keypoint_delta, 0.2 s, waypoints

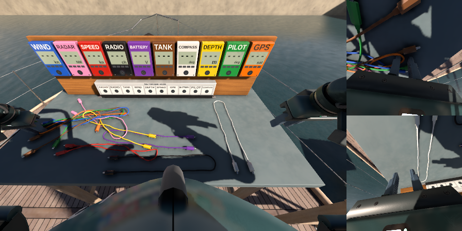R 332 292 252, 0 94 35, -100 1 0, 31. L -565 426 323, -4 97 26, -99 0 -15, 20. Base. Head 0 46. Camera 440, 0 72 70, 100 0 0

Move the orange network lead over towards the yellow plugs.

R500500500 L500504500500500500500500500 B500500500
